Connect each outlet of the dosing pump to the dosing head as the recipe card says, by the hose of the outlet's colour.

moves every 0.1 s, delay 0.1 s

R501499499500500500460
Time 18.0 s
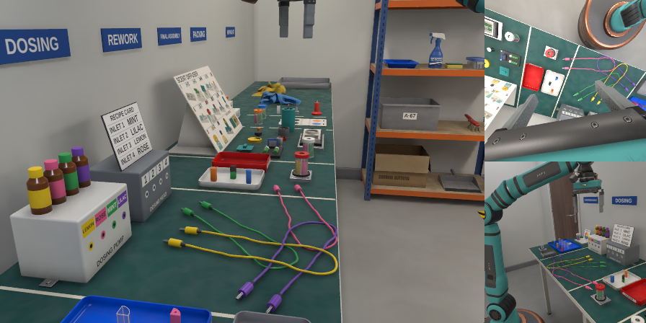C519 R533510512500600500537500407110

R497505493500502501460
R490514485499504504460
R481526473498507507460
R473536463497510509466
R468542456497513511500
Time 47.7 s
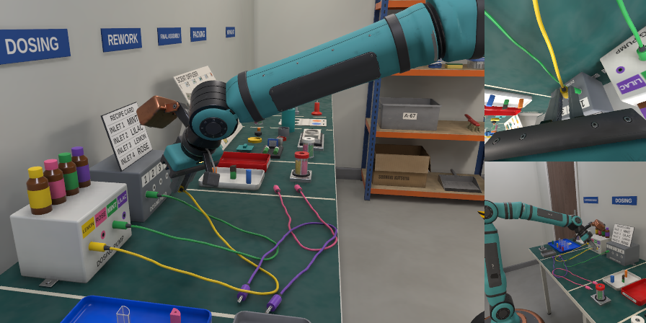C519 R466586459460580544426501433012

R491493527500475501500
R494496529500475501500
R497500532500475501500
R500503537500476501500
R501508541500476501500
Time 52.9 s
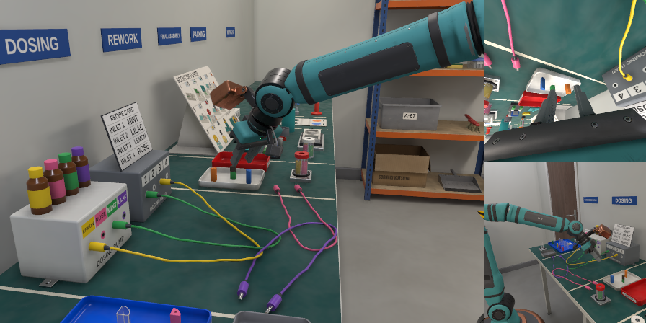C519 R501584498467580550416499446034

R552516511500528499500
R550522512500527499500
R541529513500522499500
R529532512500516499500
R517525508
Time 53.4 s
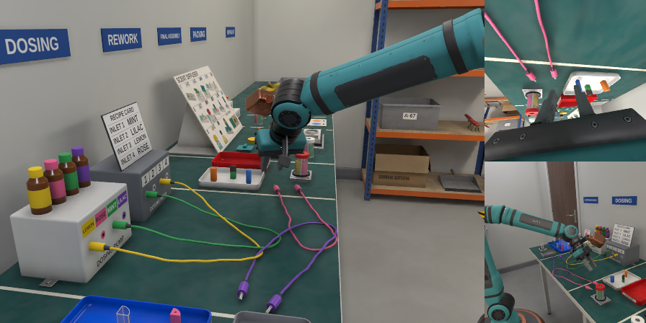C519 R520591503486580559402499479034

hold
hold
hold
hold
hold
R500506503
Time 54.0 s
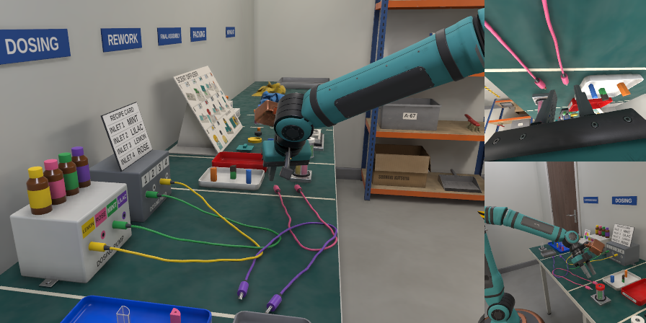C519 R524598505492580559401500486034

R499512506500501500500
R498520508
R498523509
R499521507500501500500
R500517506
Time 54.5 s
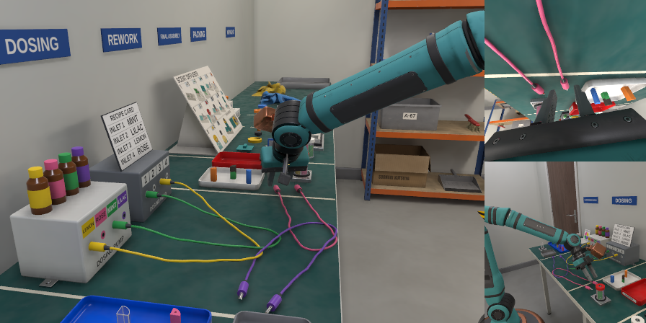C519 R524603507492580559401500487034

hold
hold
R501501500
hold
hold
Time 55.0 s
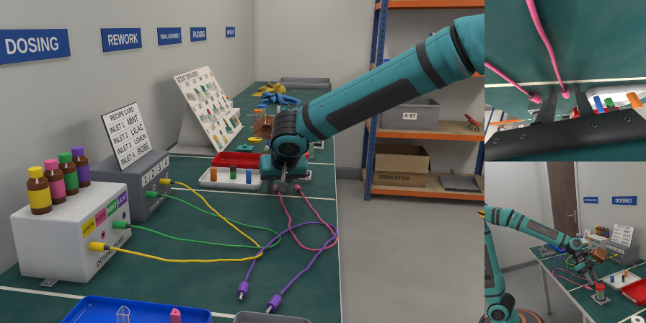C519 R523608509493580559401500488034

hold
hold
hold
R501500499
hold
hold
R501500499500500500467
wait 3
R501497499
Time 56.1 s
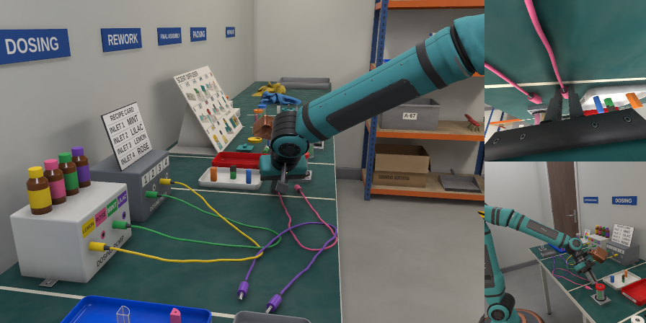C519 R523608508493580560401500488012

R499487498500499500500
R496474494500498500500
R487460484500494500500
R477454472500489500500
R468457461500484500500
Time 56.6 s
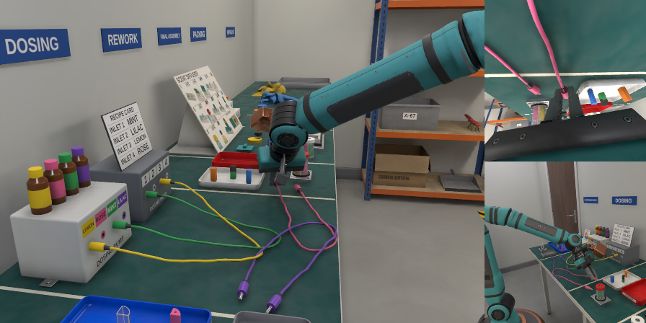C519 R521600506491580559401500485012

R461463453500481501500
R457472448500479501500
R455478445500478501500
R453482444500478501500
R453486443499478501500
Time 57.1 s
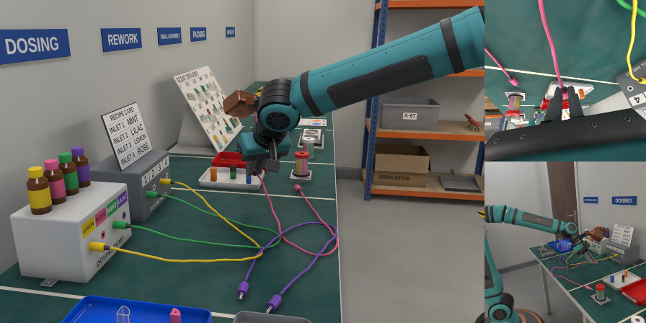C519 R505588487476580556408501460012

R452489442499477500500
R452492442499477500500
R452494441499477501500
R453497441499477501500
R453499440499477501500
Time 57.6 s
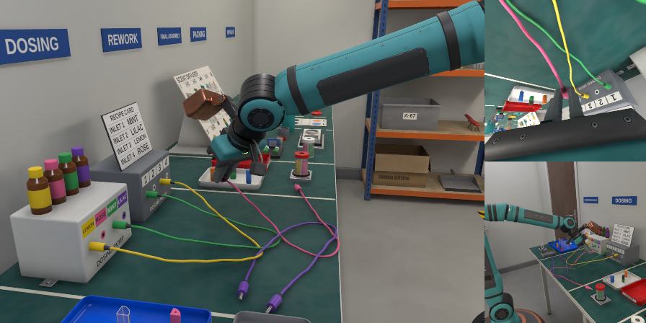C519 R486584465461580546424501434012

R453501440499476501500
R454503439499476500500
R455504439499475501500
R455506439500475501500
R455508439500475501500
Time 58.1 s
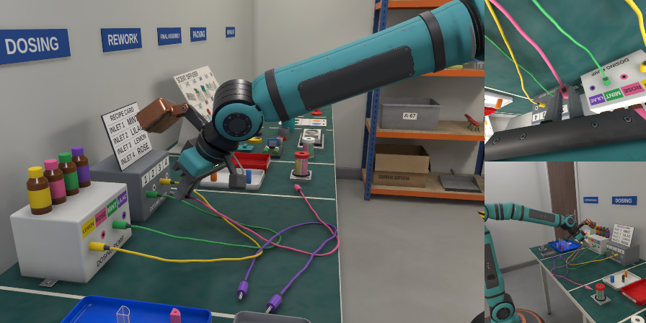C519 R468585442449580531449501414012

R454513441499475501500
R454518446499477500500
R459521458499482500500
R468523472499488500500
R480517485499493501500
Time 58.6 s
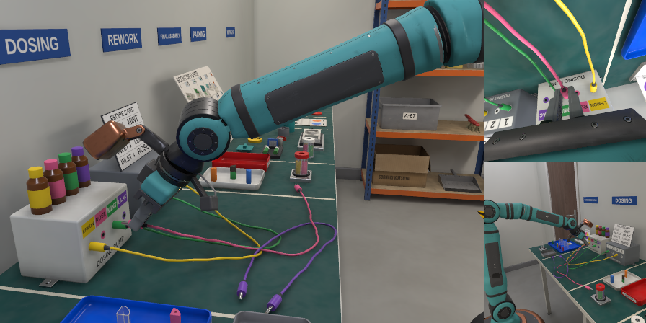C519 R451591421442580514477501403012

R490510494
hold
hold
hold
hold
hold
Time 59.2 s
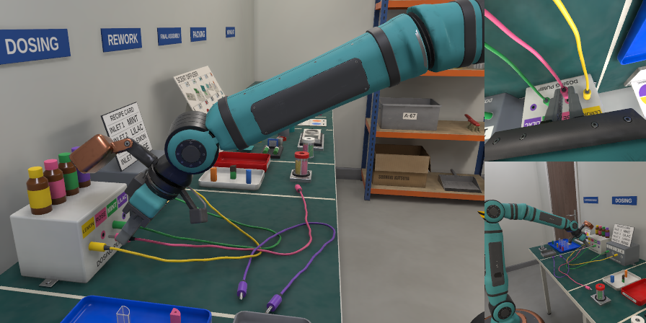C519 R447595419441580511481499402012

R497497501501500500500
R493497502
R488497503
R485498503
R483498503
R483498503
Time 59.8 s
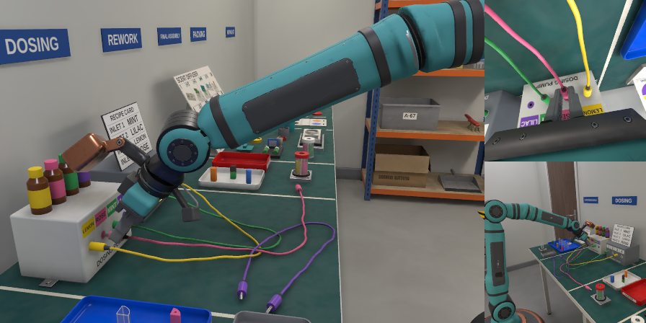C519 R443595420441580512481500402012

R483498503
R484499503
hold
R489499502
R496499501
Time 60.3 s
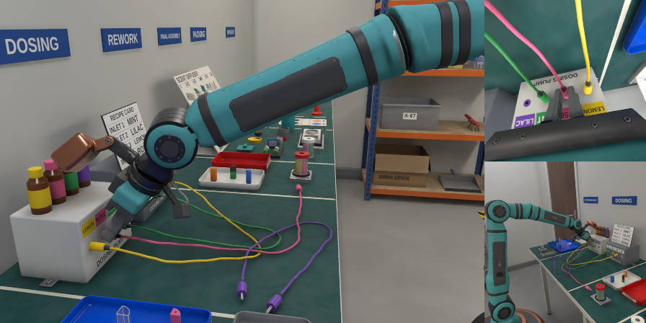C519 R440594420443582512481501402013

R501499500
R502499499
hold
R502498500
hold
hold
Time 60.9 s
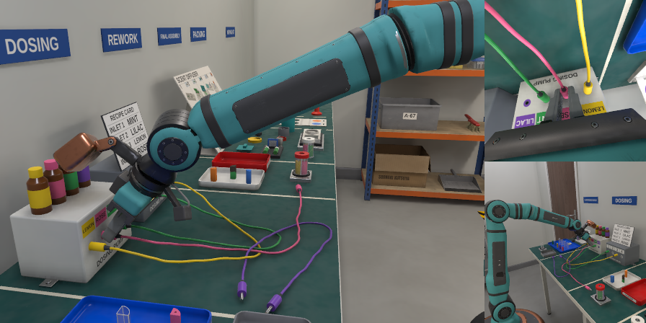C519 R440594420441580512481500402013

R501498500500500500521
hold
hold
hold
R506493500500501500500
R515481501500503500500
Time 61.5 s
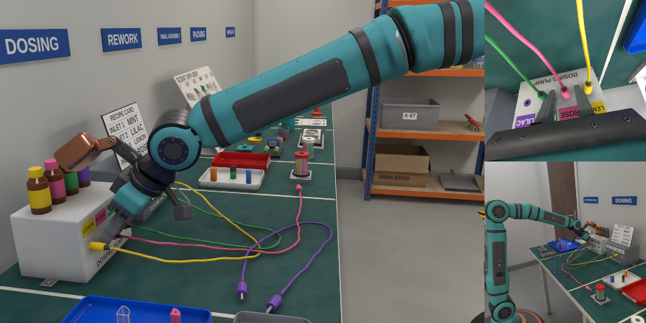C519 R440594420441580512481500402034

R529473507500507500500
R546471515500514501500
R558479526500520500500
R564488535500524500500
R564496542501526500500
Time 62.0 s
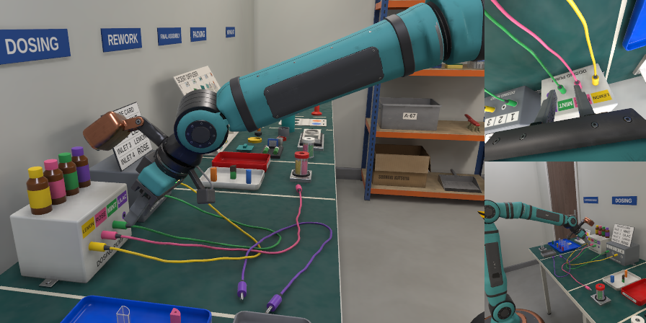C519 R457586427444580522463500407034

R562501548501527500500
R561504552501526500500
R559505556500526500500
R557506558500525500500
R556506560501525499500
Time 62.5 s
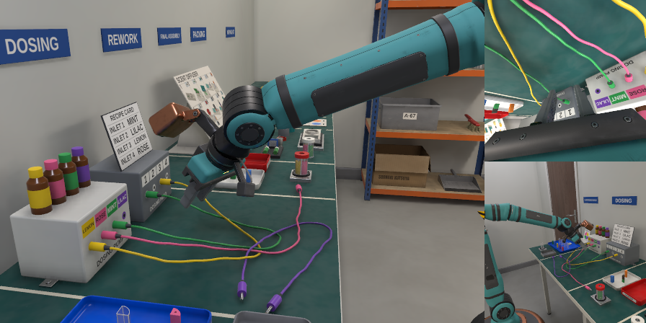C519 R478587445453580538436499423034

R555506561501524499500
R554505561501524499500
R554505561501523500500
R554505561501523500500
R555504560501523500500
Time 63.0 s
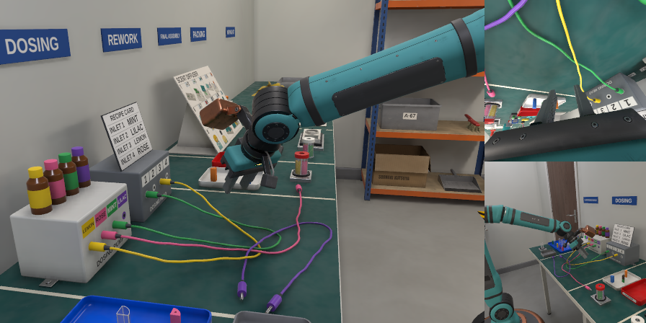C519 R498590468468580551415499447034

R556502560500524499500
R557501558500524499500
R559501557500524499500
R560503555501524499500
R561505554501524499500
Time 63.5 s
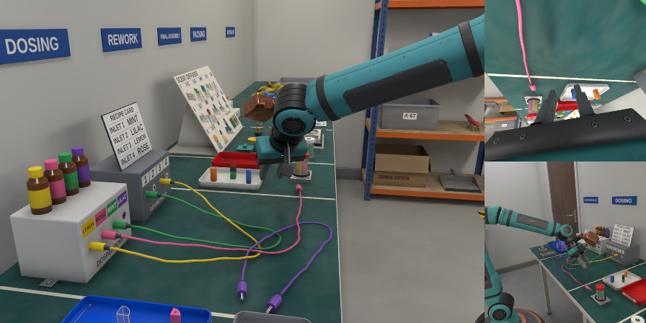C519 R522591493487580558402499479034

R554510548501522499500
R543517539501517500500
R528519527501511500500
R516514515
R507507506500503499500
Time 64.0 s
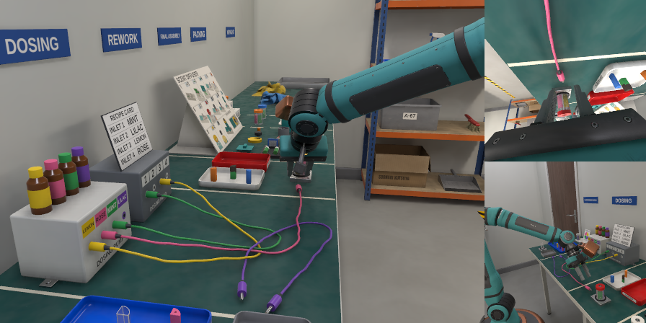C519 R537596507499580560400499500034

hold
hold
hold
R501505499
R501512499500501500500
